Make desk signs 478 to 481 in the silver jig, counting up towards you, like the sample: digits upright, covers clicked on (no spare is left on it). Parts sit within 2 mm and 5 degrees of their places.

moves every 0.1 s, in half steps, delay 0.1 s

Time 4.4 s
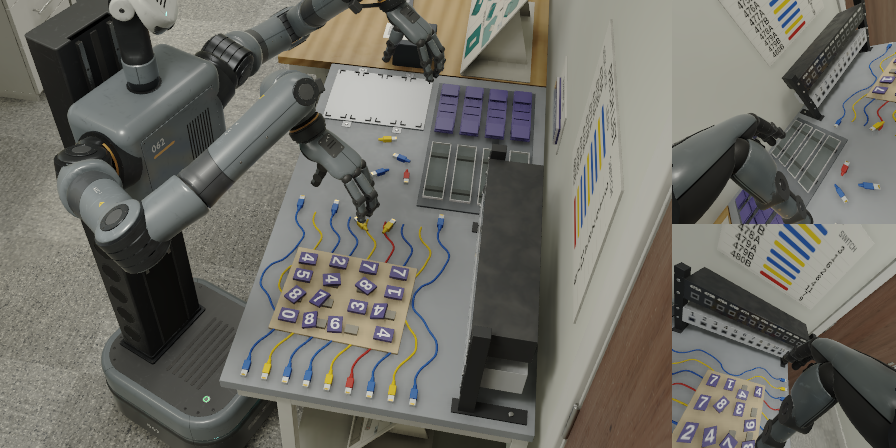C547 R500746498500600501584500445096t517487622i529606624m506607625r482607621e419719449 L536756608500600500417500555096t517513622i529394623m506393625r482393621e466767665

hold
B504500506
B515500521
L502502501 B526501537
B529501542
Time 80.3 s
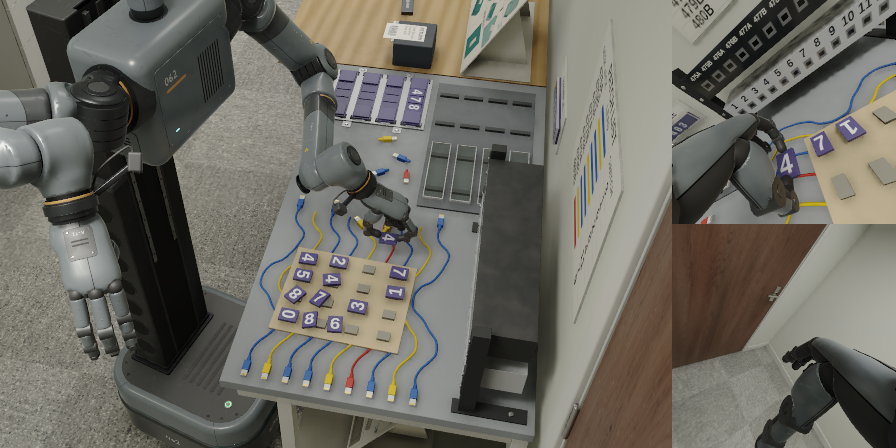C547 R424703402500600500531500405096t517487622i529606623m506607625r482607621e339676465 L523808534500600499400500507019t517478608i526430609m506455564r486458556e482762626

L510500624e471450610
L508500623500498500500e466440606
L510500624e464430600
L510500624503498499500e463418593
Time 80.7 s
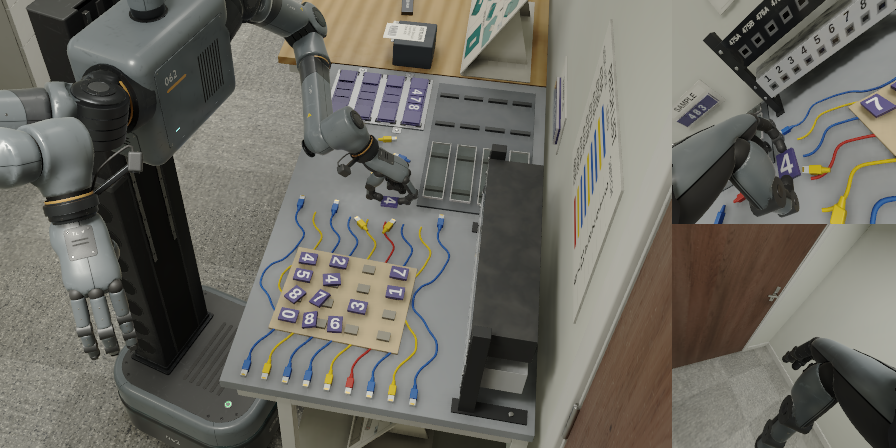C547 R424703402500600500531500405096t517487622i529606623m506607625r482607621e339676465 L526808561500600499400500506019t517478608i526430609m506455564r486458556e474748650

L508500623e464406582
L510500624500498500500e466392572
L510500624500498500500e468386558
L509500621e473384543
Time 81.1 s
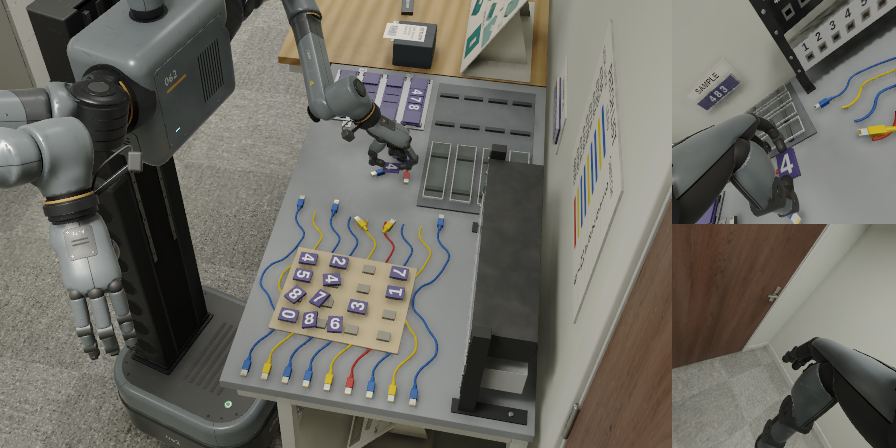C547 R424703402500600500531500405096t517487622i529606623m506607625r482607621e339676465 L528808589500600499400500505019t517478608i526431609m506455564r486458556e467725666

L510500624e477382529
L508500623501498498500
L507500621
L508502625502498501500
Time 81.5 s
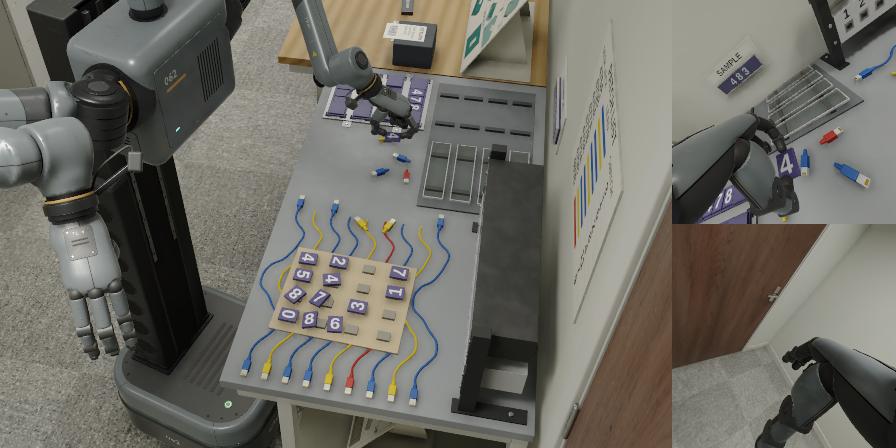C547 R424703402500600500531500405096t517487622i529606623m506607625r482607621e339676465 L530808616501600499400501504019t517478608i526431609m506455564r486458556e461703671

L507502627e433484515
L509500628e422508516
L507500627e431514510
L508504625500498500500e444520507
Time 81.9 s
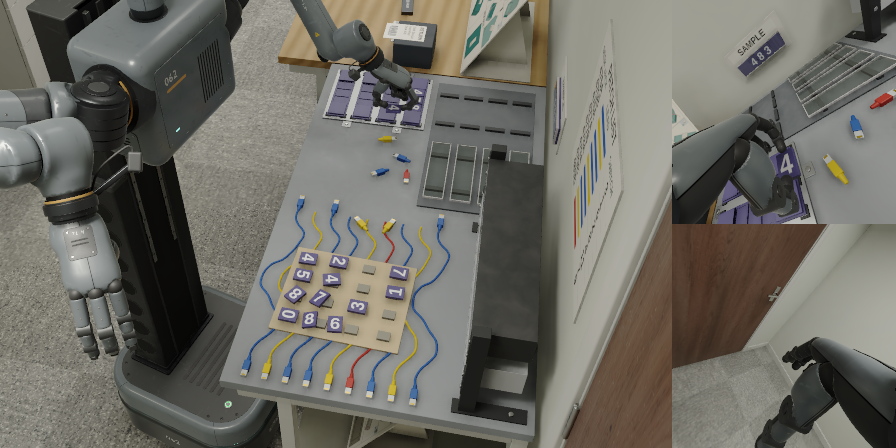C547 R424703402500600500531500405096t517487622i529606623m506607625r482607621e339676465 L532807640500600499400500504019t517478608i526431609m506455564r486458556e449701674

L507508616e463518503
L507514603503498499500e488516501
L505520588e498512499
L506528567500498500500
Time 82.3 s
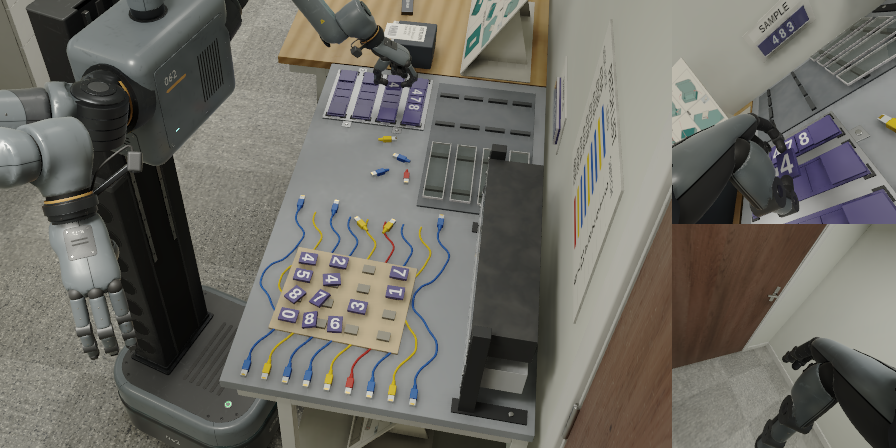C547 R424703402500600500531500405096t517487622i529606623m506607625r482607621e339676465 L533810665500600500400500503019t517478608i526431609m506455564r486458556e442704674

L504534548
L501532527
L500528509
L500516500
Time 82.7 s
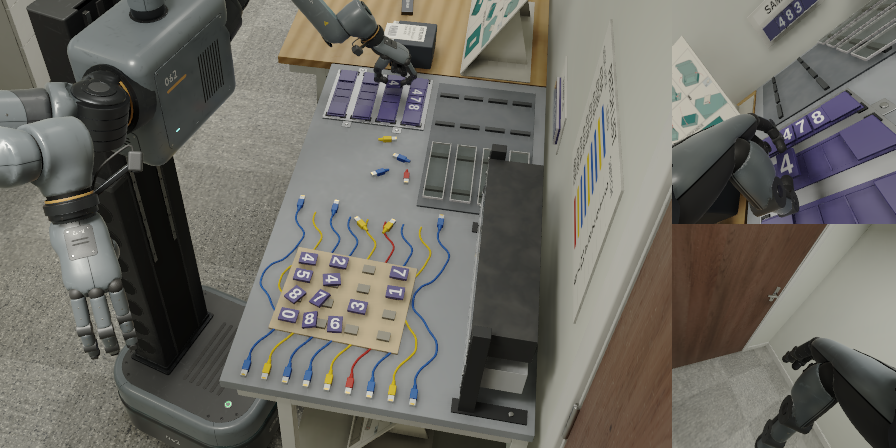C547 R424703402500600500531500405096t517487622i529606623m506607625r482607621e339676465 L534817674500600499400500502019t517478608i526431609m506455564r486458556e443710674

hold
hold
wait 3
L500498500
hold
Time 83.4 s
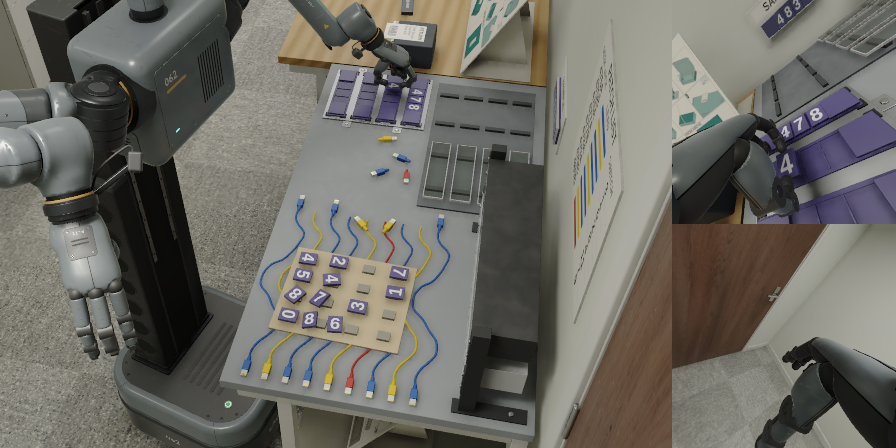C547 R424703402500600500531500405096t517487622i529606623m506607625r482607621e339676465 L534818674500600500400501502019t517478608i526431609m506455564r486458556e443712674

hold
hold
L501502498506500507500
L502506496509500513500
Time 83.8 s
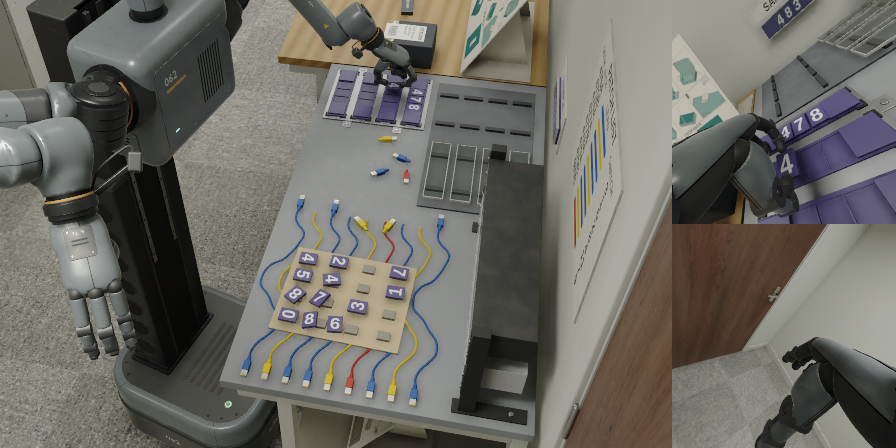C547 R424703402500600500531500405096t517487622i529606623m506607625r482607621e339676465 L534818674500600500400500502019t517478608i526431609m506455564r486458556e443712674

L502510496507500510500
L501510498
L499506502
L498504504
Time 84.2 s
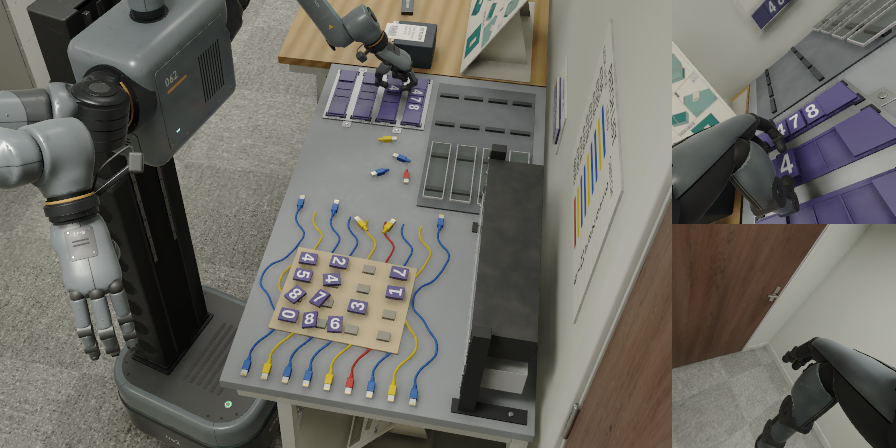C547 R424703402500600500531500405096t517487622i529606623m506607625r482607621e339676465 L534820673494600504400494502019t517478608i526431609m506455564r486458556e449709674

L499504502
L501506498
L501504498
hold
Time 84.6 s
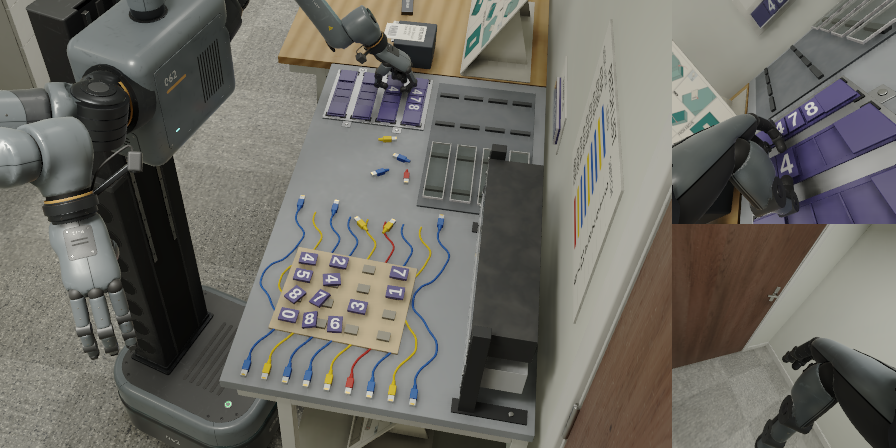C547 R424703402500600500531500405096t517487622i529606623m506607625r482607621e339676465 L534821673494600504400494502019t517478608i526431609m506455564r486458556e449710673

hold
Lt501495498i499505498
L500498500t501498499i500502499
Lt500501500i500499500
L500494500t500502500
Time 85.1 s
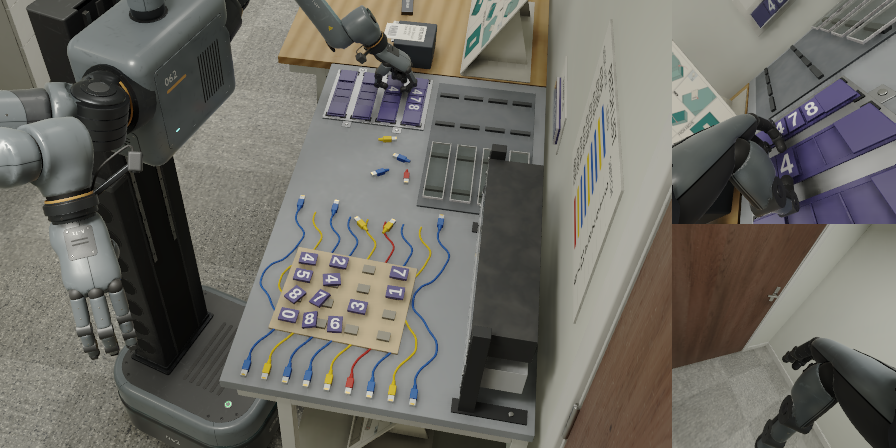C547 R424703402500600500531500405096t517487622i529606623m506607625r482607621e339676465 L534821674494600504400494502019t517478608i526430609m506455564r486458556e449710673

L500484496t500503500i500498500
L499472488i500497500m500500502r500501502
L498464466m500501505r500501505
L498464437m500502507r500501505
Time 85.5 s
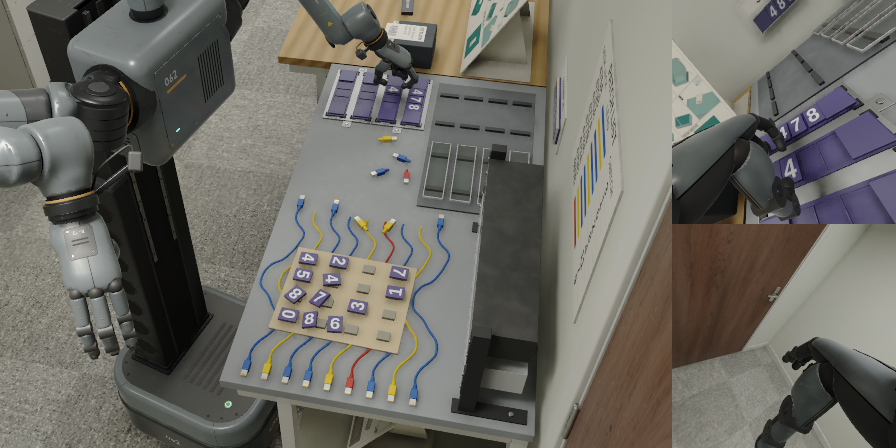C547 R424703402500600500531500405096t517487622i529606623m506607625r482607621e339676465 L534817672494600504400494502023t517481608i526428609m506455565r487458557e448706674

L499470409499502497500m500501507r500501506
L498478391t500499500m500500505r500501505
L498486382m500499503r500501504
L497494379498502499500m500500502
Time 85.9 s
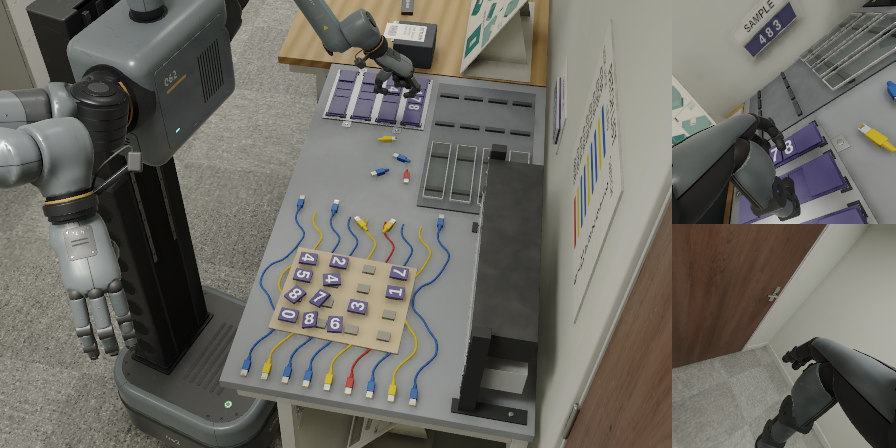C547 R424703402500600500531500405096t517487622i529606623m506607625r482607621e339676465 L533811650496600504400495503023t517481608i526427609m506457573r487460565e447703674

L498498377r500500501e531526495
L498500377m500500501e539532492
L496500377498502499500r500500501e541544488
L496500377e540554486
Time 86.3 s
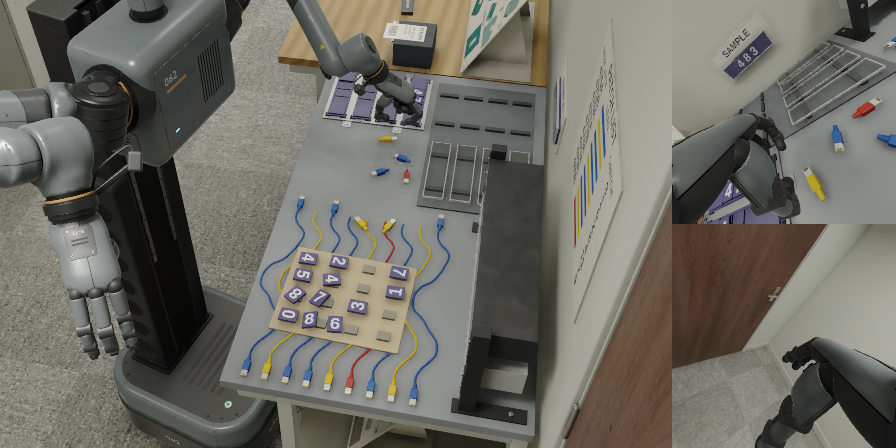C547 R424703402500600500531500405096t517487622i529606623m506607625r482607621e339676465 L532810620496600503400496504022t517480608i526427609m506456575r487460566e455712672

L497500379e538570480
L498500377498502499500e538584471
L496500377496502498500e536590462
L496500377e537594449
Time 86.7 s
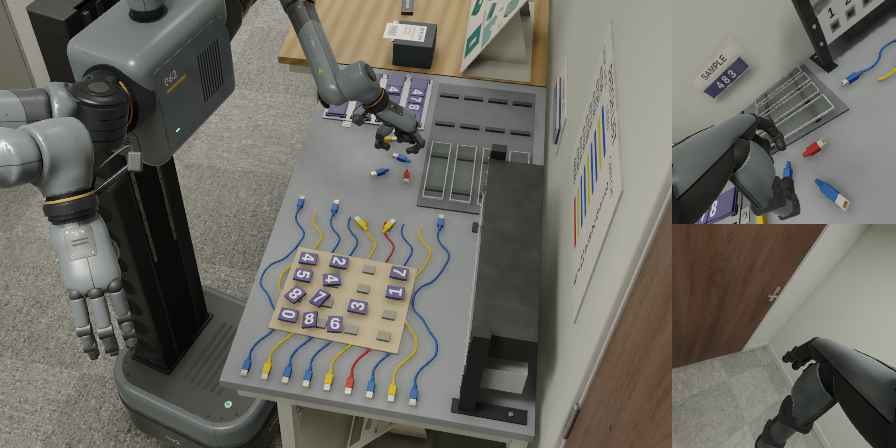C547 R424703402500600500531500405096t517487622i529606623m506607625r482607621e339676465 L531810596497600502400497505022t517480608i526427609m506456575r487460567e461725668

L497500379e538594438
L497500375498502499500e539590426
L497500375e541580418
L496500377498502499500e540572410
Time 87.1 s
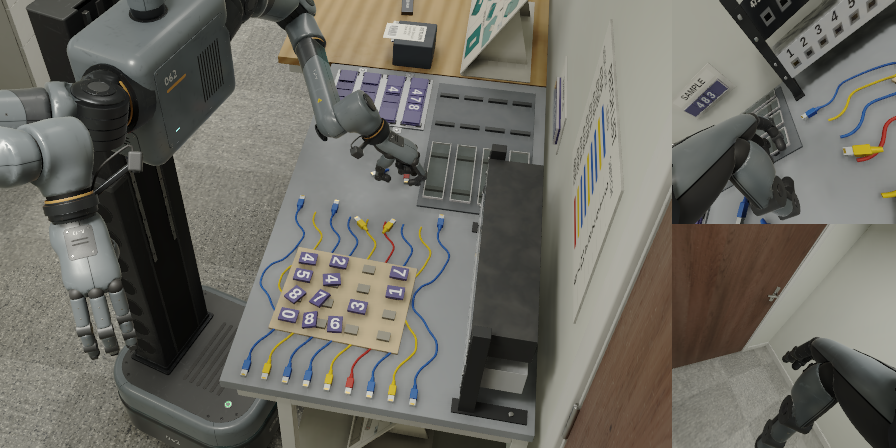C547 R424703402500600500531500405096t517487622i529606623m506607625r482607621e339676465 L531810565498600501400498505022t517480608i526427609m506456575r487460567e472750649

L495500378e538562405
L495498378498500499500e534552399
L496498381e531540397
L495500387499502497500e527530400
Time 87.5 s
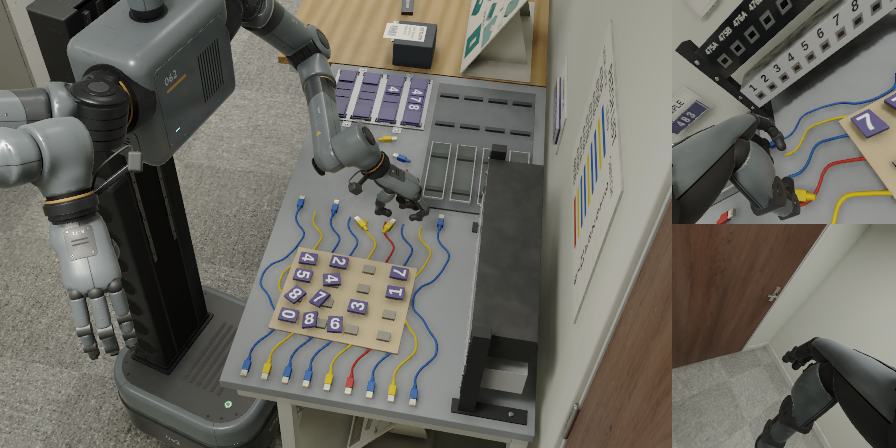C547 R424703402500600500531500405096t517487622i529606623m506607625r482607621e339676465 L530810538498600501400498506022t517480608i526427609m506456575r487460567e480762627

L496504396e521520408
L497508408e516512419
L498512428498500499500
L499518446
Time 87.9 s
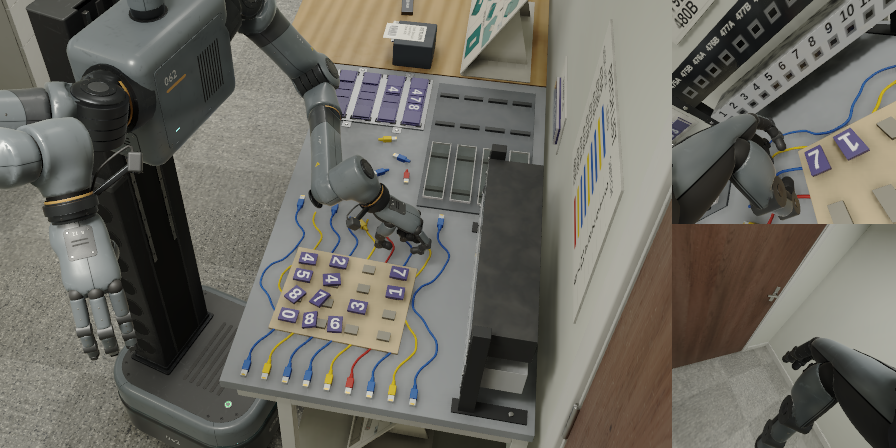C547 R424703402500600500531500405096t517487622i529606623m506607625r482607621e339676465 L529811519499600501400499507022t517480608i526427609m506456575r487460567e484765611

L498522466
L498522486
L499514497498502499500
hold
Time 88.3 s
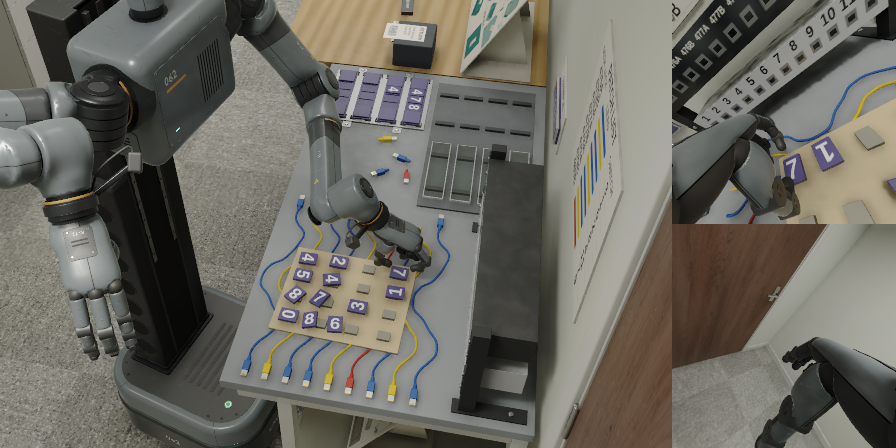C547 R424703402500600500531500405096t517487622i529606623m506607625r482607621e339676465 L529816513500600500400500507022t517480608i526427609m506456575r487460567e484766603

hold
hold
L500502500
L500506500
L499508502
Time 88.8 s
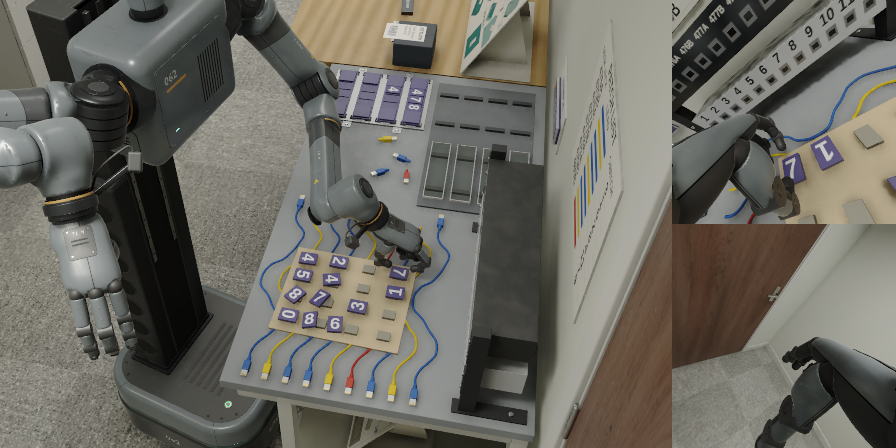C547 R424703402500600500531500405096t517487622i529606623m506607625r482607621e339676465 L529817513500600500400500508022t517480608i526427609m506456575r487460567e484766604

L497510501
L497512501497500501500
L497510501
L499510502
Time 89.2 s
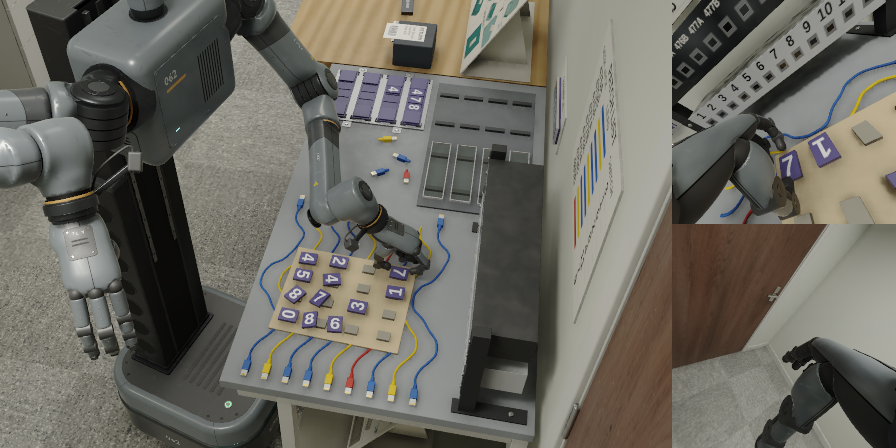C547 R424703402500600500531500405096t517487622i529606623m506607625r482607621e339676465 L529819513500600499400500508022t517480608i526427609m506456575r487460567e483766604

L500508500
hold
hold
Li500501500
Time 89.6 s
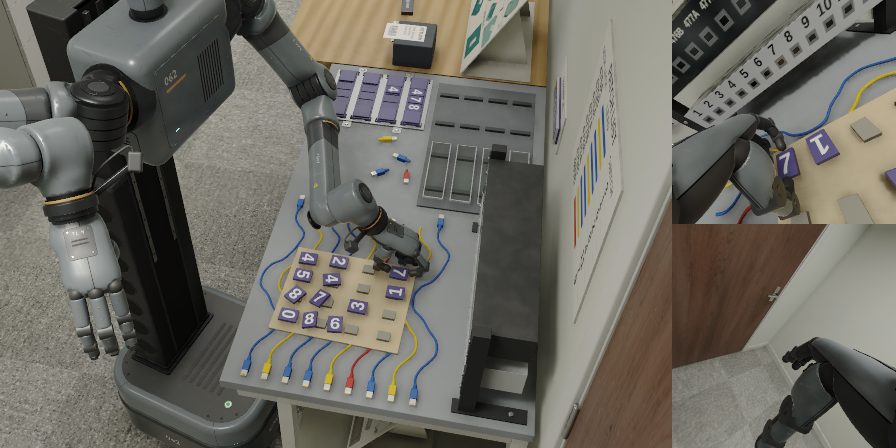C547 R424703402500600500531500405096t517487622i529606623m506607625r482607621e339676465 L529820513499600499400500508022t517480608i526427609m506456575r487460567e483767604

L501500498501498498500t500495500i499505500
hold
Lt500497500i499505500
Lt501499499i500502499m500500499r500500499
Lt501498498i500503498m500500497r500500498
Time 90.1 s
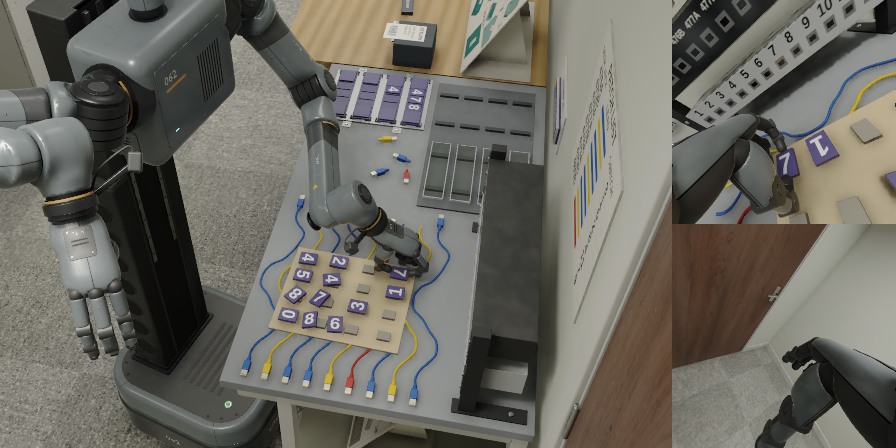C547 R424703402500600500531500405096t517487622i529606623m506607625r482607621e339676465 L529820513500600499400500507019t517478608i526430610m506456575r487460567e483767603

L499498502r500500497
L501482503t501496499i500504499m500500497r500500497
L502466510t501496499i500505498m500500497r500500497
L501456536t500495499m500500497r500500497e508492535
